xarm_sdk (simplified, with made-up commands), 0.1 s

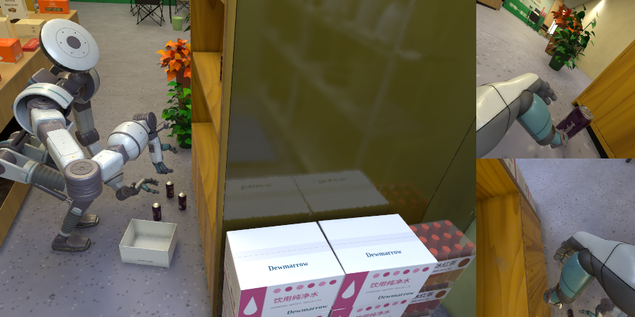R 651 -178 709, 55 47 -69, -25 -70 -67, 78, tips 21 9 153, 30 107 155, 6 108 155. L 473 335 113, 90 15 -40, 16 -99 -1, 81, tips 21 -7 153, 30 -109 154, 6 -109 155. Base. Camera 804 -1531 1657, 11 82 -56, 99 -8 7
right.set_servo_cartesian([651.4, -178.0, 709.3, -136.1, -15.5, -34.0])
right.set_gripper_position(560)
right.move_thumb(20.8, 8.6, 153.1)
right.move_index(30.0, 107.0, 154.7)
right.move_middle(5.6, 107.7, 154.6)
left.set_servo_cartesian([473.3, 334.7, 113.0, -179.0, -66.5, 8.2])
left.set_gripper_position(581)
left.move_thumb(21.0, -7.4, 153.2)
left.move_index(29.9, -109.2, 154.5)
left.move_middle(5.6, -109.1, 154.7)
base.move(0.0, 0.0, 0.0)

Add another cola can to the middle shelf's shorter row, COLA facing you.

right.set_servo_cartesian([651.2, -178.0, 709.4, -136.1, -15.5, -34.0])
right.set_gripper_position(563)
right.move_thumb(20.9, 8.8, 153.9)
right.move_index(30.0, 106.8, 154.7)
right.move_middle(5.5, 107.9, 154.5)
left.set_servo_cartesian([475.5, 335.7, 112.1, -179.0, -66.4, 8.3])
left.set_gripper_position(584)
left.move_thumb(21.1, -7.1, 153.2)
left.move_index(29.9, -109.4, 154.5)
left.move_middle(5.6, -109.3, 154.7)
base.move(0.0, -0.1, 0.0)
